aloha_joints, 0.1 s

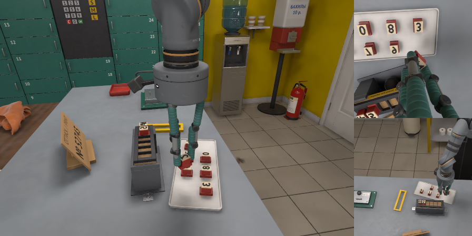R joints -2 40 45 104 -9 35 109, 517 -229 976, 1 -1 -100, -42 91 -1, 26. Torso joints 897. Camera 580 158 1265, -13 -88 -45, -99 15 -2
[-0.037, 0.697, 0.780, 1.821, -0.161, 0.612, 1.897, 0.21, 0.897]

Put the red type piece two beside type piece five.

[0.048, 0.588, 0.743, 1.797, -0.186, 0.683, 1.462, 0.16, 0.897]
